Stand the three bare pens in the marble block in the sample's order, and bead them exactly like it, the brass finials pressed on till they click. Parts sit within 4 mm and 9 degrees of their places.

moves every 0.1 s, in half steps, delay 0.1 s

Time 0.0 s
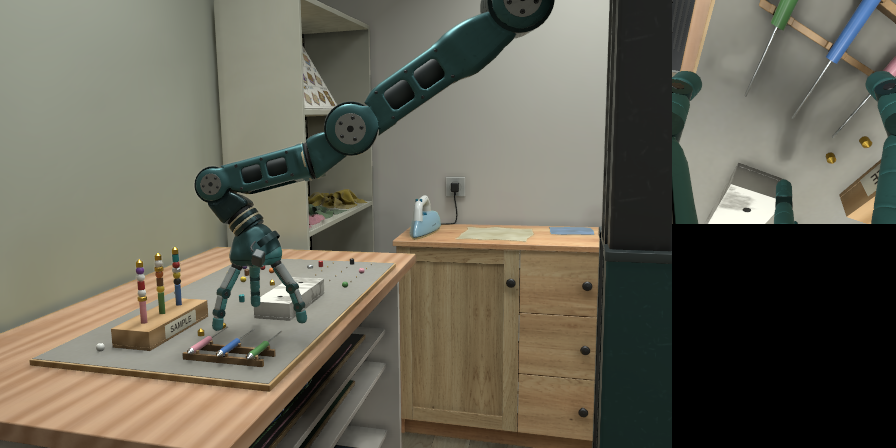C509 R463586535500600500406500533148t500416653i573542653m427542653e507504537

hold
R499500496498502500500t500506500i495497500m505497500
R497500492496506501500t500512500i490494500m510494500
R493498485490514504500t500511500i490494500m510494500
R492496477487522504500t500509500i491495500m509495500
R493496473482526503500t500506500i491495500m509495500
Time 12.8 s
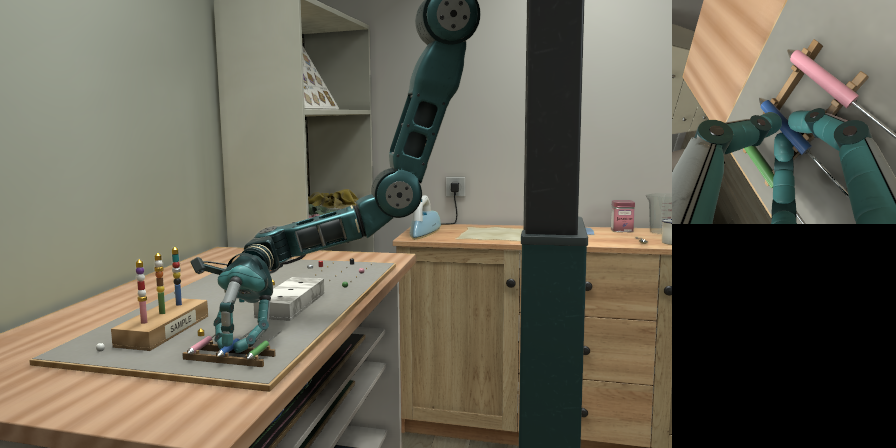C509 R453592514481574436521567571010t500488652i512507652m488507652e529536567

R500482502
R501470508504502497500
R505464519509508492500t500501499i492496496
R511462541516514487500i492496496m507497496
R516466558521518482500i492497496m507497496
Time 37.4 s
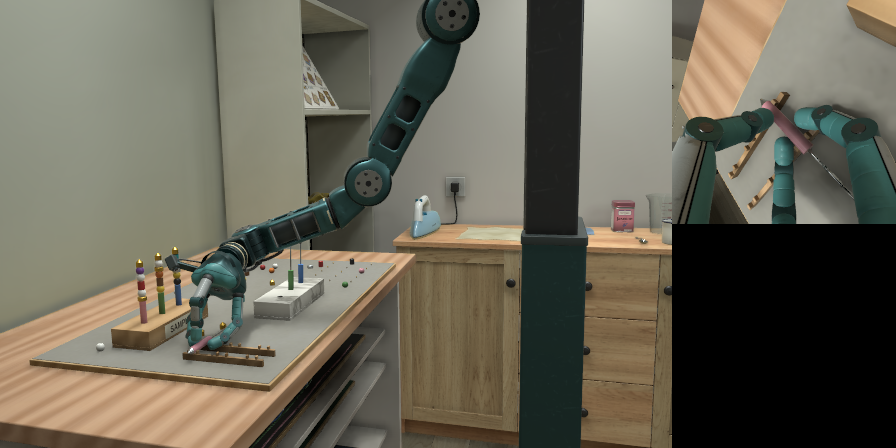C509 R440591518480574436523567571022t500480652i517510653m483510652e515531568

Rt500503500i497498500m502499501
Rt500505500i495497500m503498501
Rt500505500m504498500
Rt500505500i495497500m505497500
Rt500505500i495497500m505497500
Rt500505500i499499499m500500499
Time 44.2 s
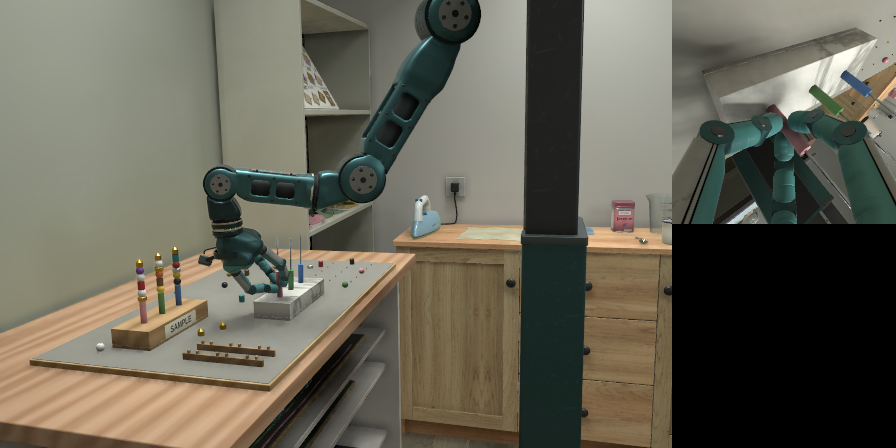C509 R467582573554572544554431547009t500489652i511507653m488507653e511528564

R500510500498500502500i490498495m510498495
R502504502490500512500i490497496m510498496
R503498504480500524500i492498497m508498497
R503494504475500529500i497499499m503499499
R504494501476500526500t500499500i501500500m499500500
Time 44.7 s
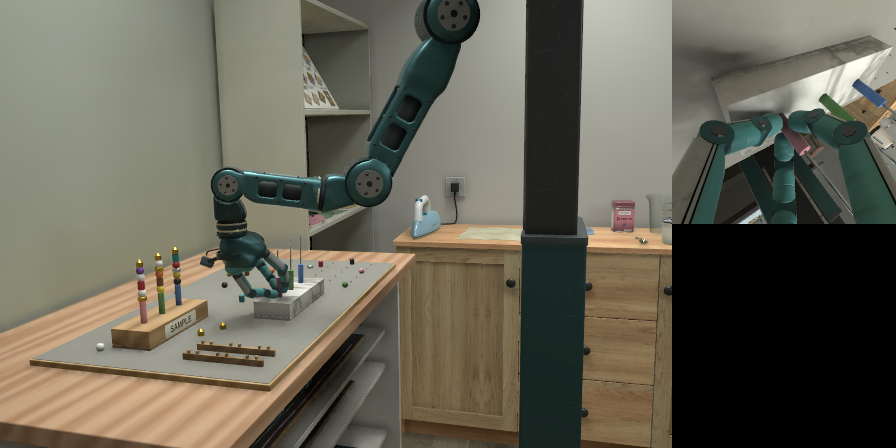C509 R467584573547579538560439552009t500489652i512507653m488507653e516531565

R502496502487500517500t500498500
R500496500t500497500i501501499m498501499
R498496500t500497500i502501499m498501499
R498494500t500494500i505503499m495503499
R500492500i504502500m496502500
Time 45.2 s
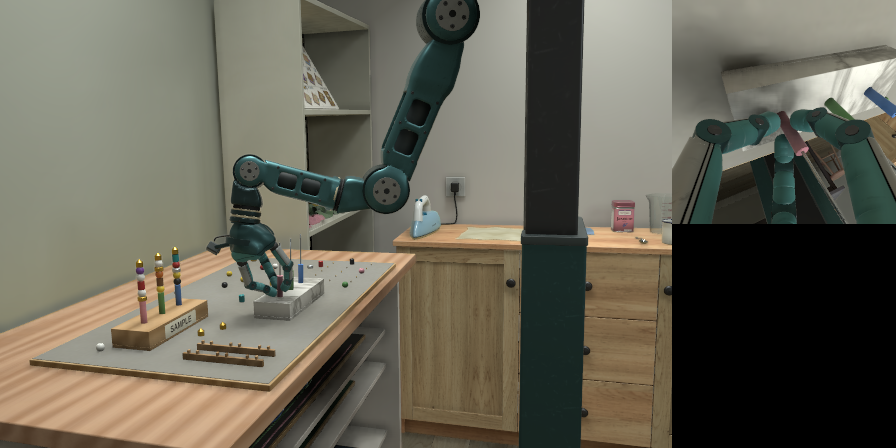C509 R467583573536589529567453558014t500487652i514508653m486508652e523534568

R502492500t500496500m498501500
Rt500498501
R500498500
hold
hold
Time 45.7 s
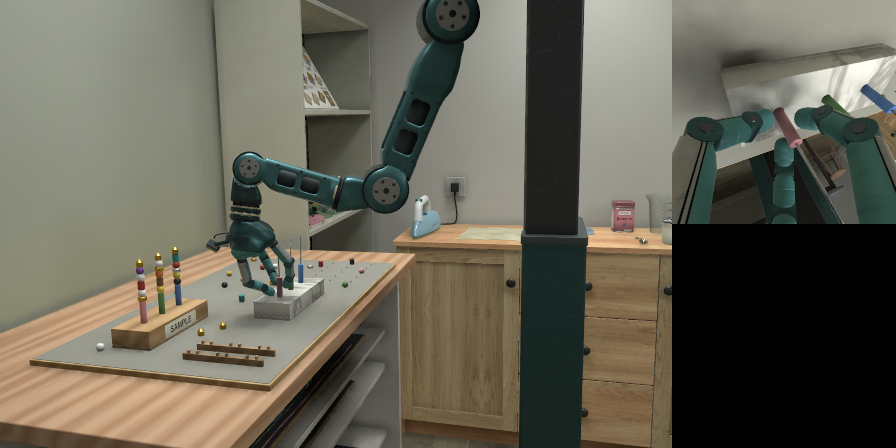C509 R467582573536588529567453558023t500481652i517510652m483510652e523534568

hold
R495486495t500501500i499499500m501499501
R486470488t500503499i497498499m502499499
R469464473t500506497i493496497m506496497
R457468461498498500500t500500499i499500500m501500500
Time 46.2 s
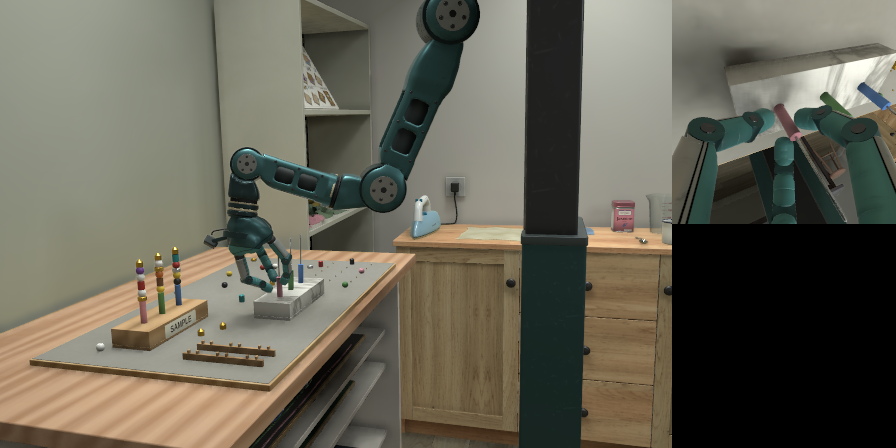C509 R466579572536588529567453558021t500482653i516509652m483510652e521533567

R455480461494488503500t500498501
R462492466491476506500
R468502469487468506500
R470506469485466509500
R473510470483466509500
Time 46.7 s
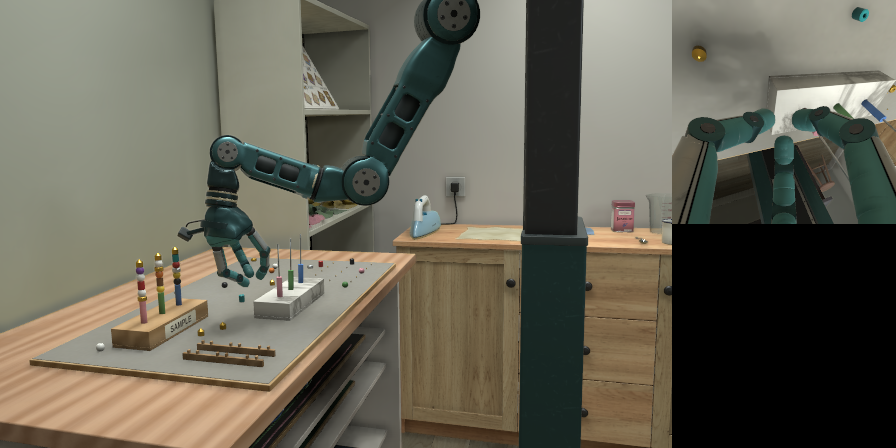C509 R455575562529591529558459570019t500482652i515509652m484509652e513529564

R473510472483466509500
R473512474485466509500
R473512474485466509500
R475514474485466507500
R476514476485468507500
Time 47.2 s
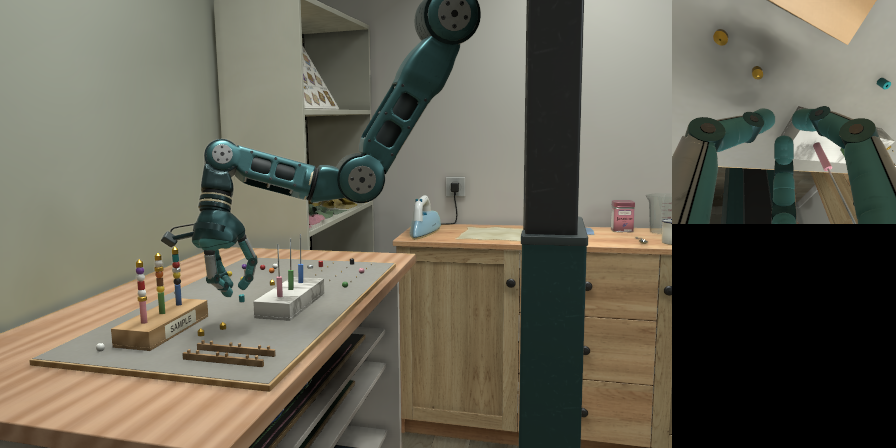C509 R447578555513596523535474590019t500482653i515509652m484509652e510528564

R476516476483468509500
R475516474483466509500
R475518474485466509500
R476520476485466509500
R476522476485466509500
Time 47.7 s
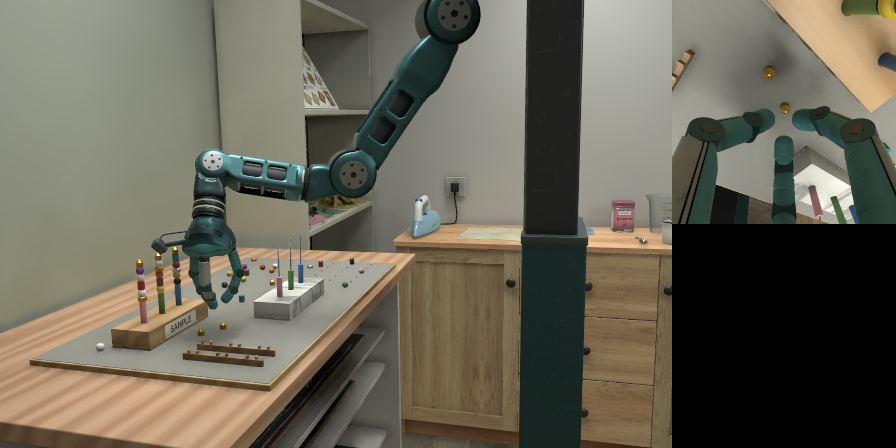C509 R440582547501599511506489599019t500482653i515509652m484509652e506526564

R478524477485470507500
R483520485489476506500
R491516493492484503500
R498508498
hold
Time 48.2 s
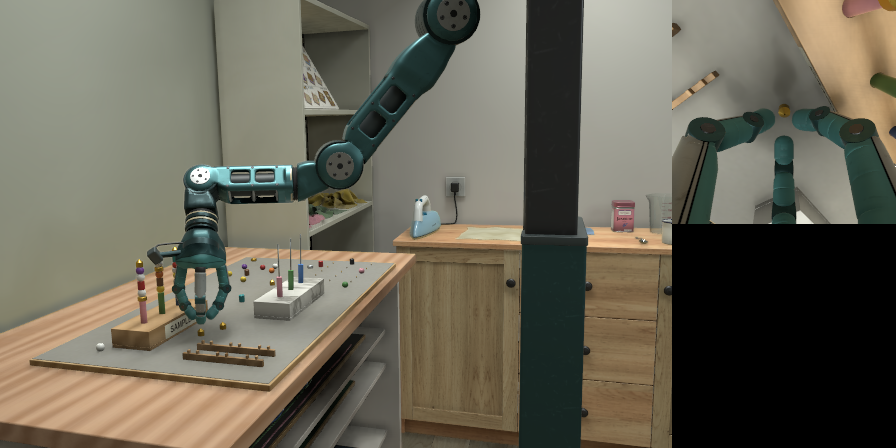C509 R435588542494600500482499598019t500482653i515509652m484509652e501521565

hold
R502510500500500502500
R500520500
R500524500
R500522500
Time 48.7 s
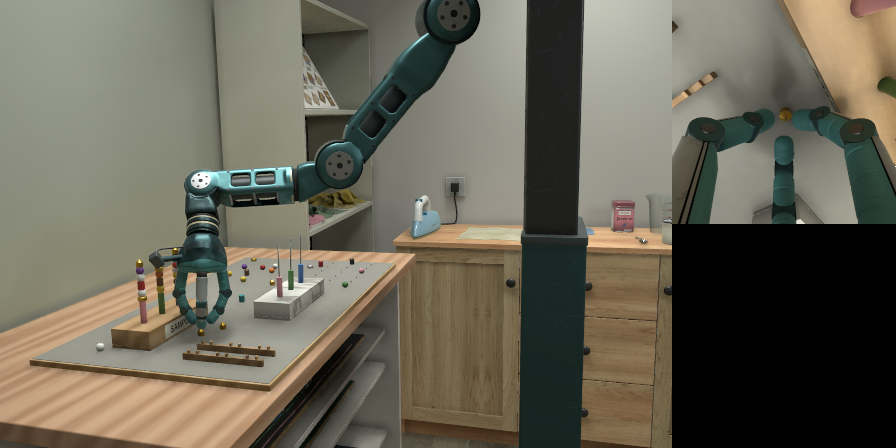C509 R435590542493600499482500598019t500482653i515509652m484509652e501521565

R500518500
R500512500
hold
hold
Rt500503500i498499500m502499500
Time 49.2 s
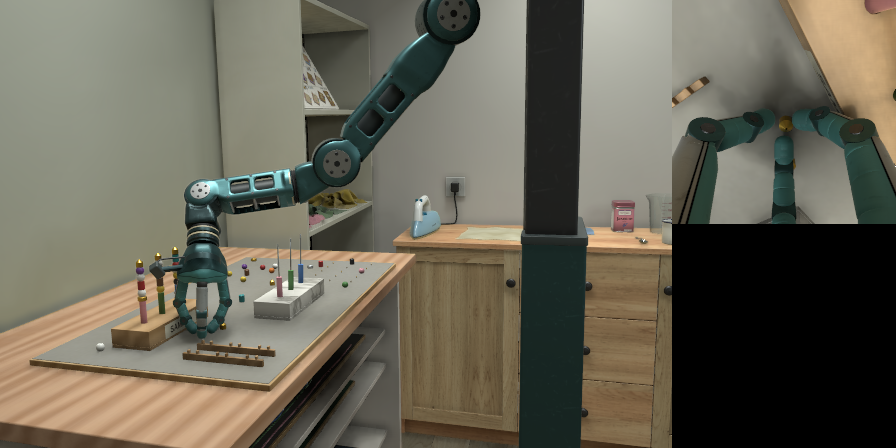C509 R435594542493600499482499598019t500482653i515509652m484509652e500520565

Rt500505500i496498500m504498500
Rt500505500
Rt500505500i496498500m504498500
Rt500505500i496498500m504498500
Rt500500499i501500500m504498500
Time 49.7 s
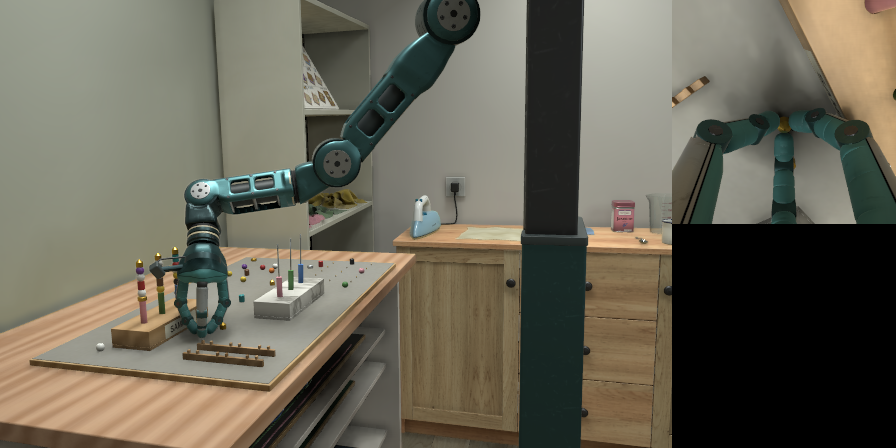C509 R435594542493600499482499598011t500487653i512507652m488507652e500521565

Rt500503499i497498499m502499499
Rt500506497i493496496m505497496
Rt500505498i494496497m504498497
Ri495497497
hold
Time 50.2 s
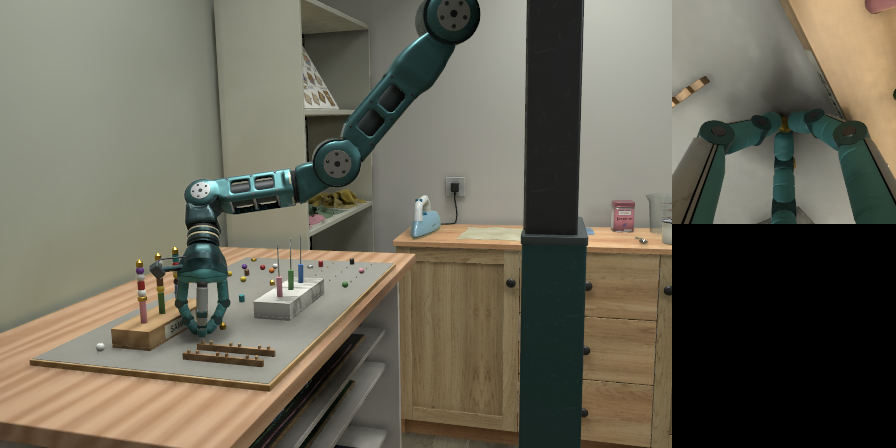C509 R435594542493600499482499598008t500488653i511507653m489506652e500521565

hold
R502498498
R503496495
R510496486
R517498481
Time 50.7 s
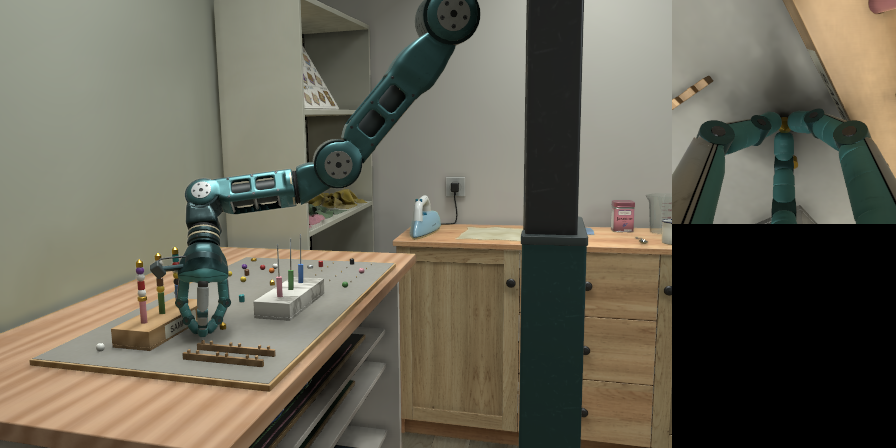C509 R435594541493600499482499598008t500488653i511507652m489506652e500521564

R515502483
R508504490t500503499i497498499m503499499
R503502495t500501500i499499500m501500500
Rt500499500i501500500m499500500
Rt500499500m499501500
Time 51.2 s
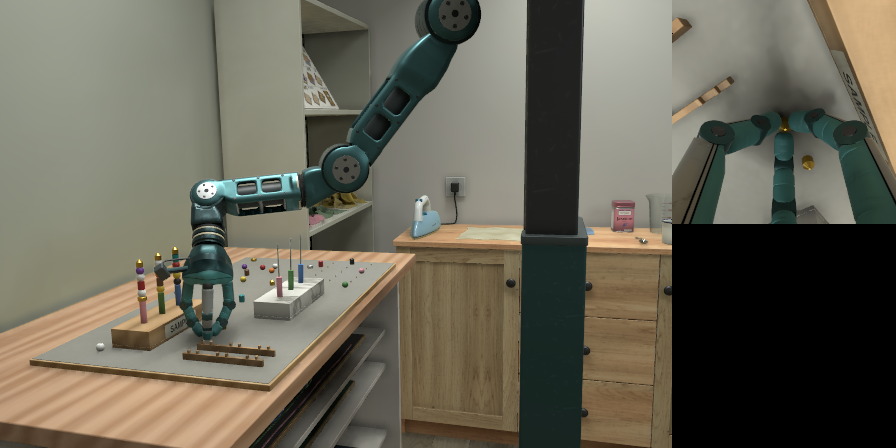C509 R438594538493600499482499598010t500488653i512507653m489507652e503523563

Rt500498499i502501499m498501499
Rt500497500i502501500m498501500
Rt500496500i504502500m497502500
Rt500496500i502501500
hold
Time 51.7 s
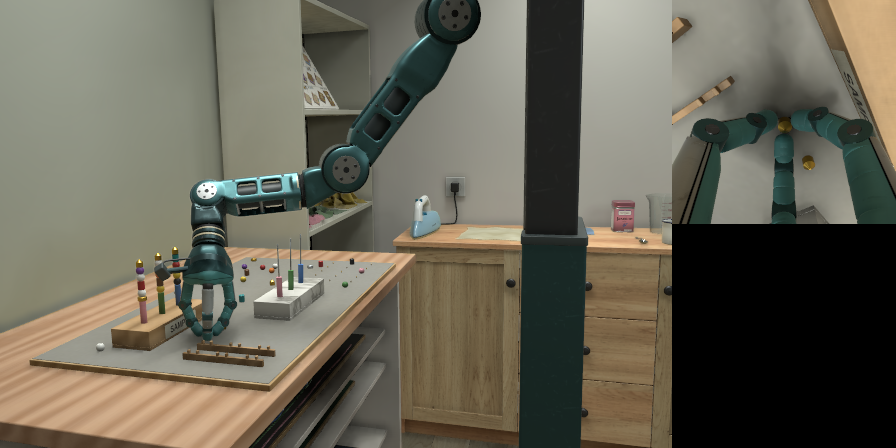C509 R438594538493600499482499598018t500483653i515509652m485508652e503523563

hold
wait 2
R500486500
R500472502
R500466510498508500500
R500466522498516500500
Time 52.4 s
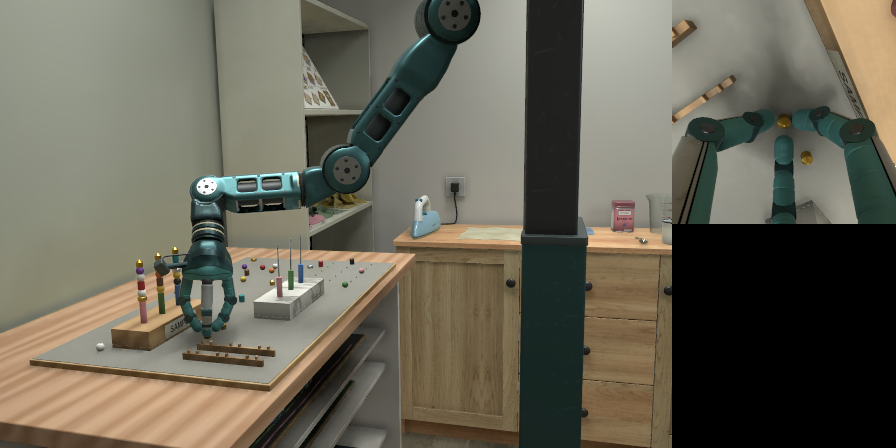C509 R438591538493600499482499598019t500482652i515509652m485509652e504524563

R500470545500526498500
R501478563500534498500
R500484571500536498500
R500486571500536498500
R500488571500536498500
